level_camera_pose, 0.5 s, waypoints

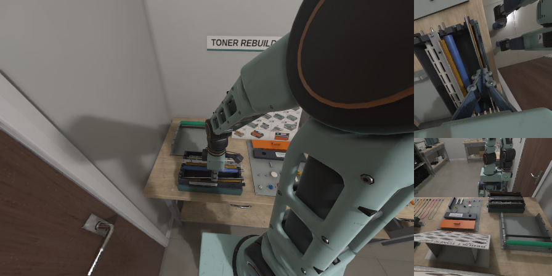R 33 551 315, 0 100 0, -8 0 -100, 2. Base. Camera 1561, 0 70 71, 100 0 0
R508638329500600500492500400002 B500500500

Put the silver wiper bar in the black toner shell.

R507638329500600500492500400000
